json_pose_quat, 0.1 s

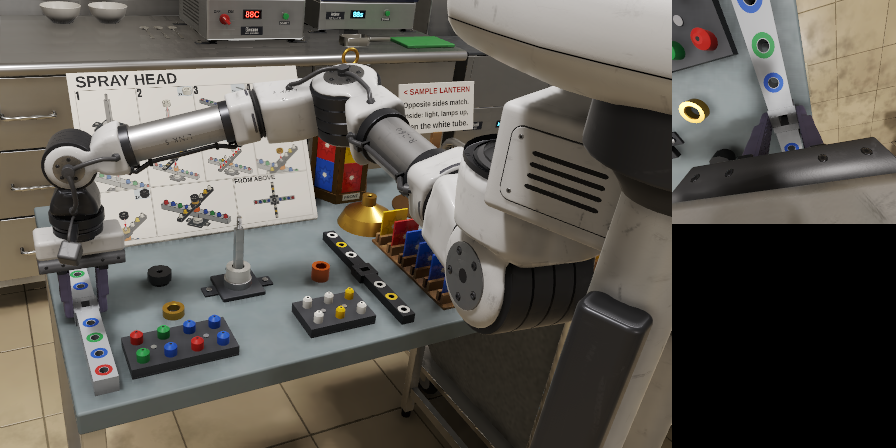R 795 126 22, -1 1 -100, 38 93 1, 34. Base. Camera 45 507 590, 56 -69 -46, -75 -66 9
{"arm": {"position": [0.795, 0.126, 0.022], "rotation": [0.004, -0.193, -0.981, -0.005], "gripper": 0.034}, "base": [0.000, 0.000, 0.000]}

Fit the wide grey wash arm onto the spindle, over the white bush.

{"arm": {"gripper": 0.000}}
